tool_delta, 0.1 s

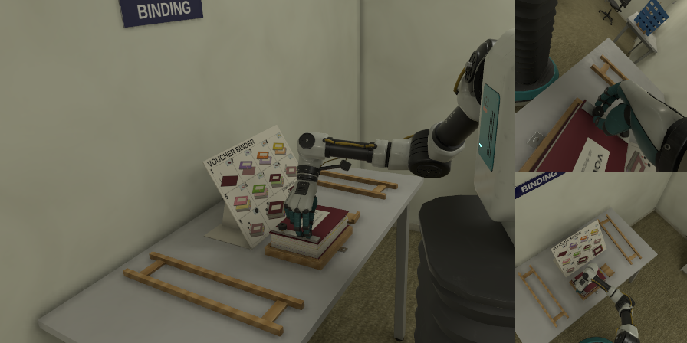R 84 601 1077, 1 100 0, -46 1 -89, 15, tips 14 33 123, 24 65 125, 5 62 124, -10 40 61, -21 40 55. Base. Camera 696, -3 36 93, 100 9 0

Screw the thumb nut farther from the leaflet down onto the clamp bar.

R501500500500500516485t505530487i497483494m500485494r500500497l500501498 B500500500
